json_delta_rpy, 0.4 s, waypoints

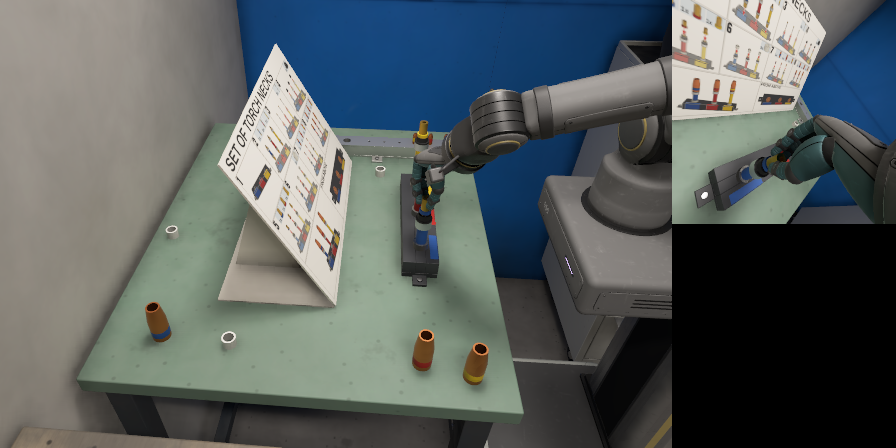R 421 87 136, 1 0 -100, 46 -89 0, 7, tips 12 29 105, 21 47 106, 5 50 106. Base. Camera 515 742 627, 6 -76 -64, -100 -7 0

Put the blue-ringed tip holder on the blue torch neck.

{"arm": {"position": {"x": -0.8, "y": -0.3, "z": -2.1}, "rotation": {"roll": 0.2, "pitch": 0.3, "yaw": -57.5}, "grip": 0.00, "thumb": {"thumb_x": 1.8, "thumb_y": 6.6, "thumb_z": -1.9}, "index": {"index_x": -1.0, "index_y": -2.0, "index_z": -0.8}, "middle": {"middle_x": -0.2, "middle_y": -3.1, "middle_z": -1.3}}, "base": {"forward": 0.1, "left": 0.2, "turn_left": 0.0}}
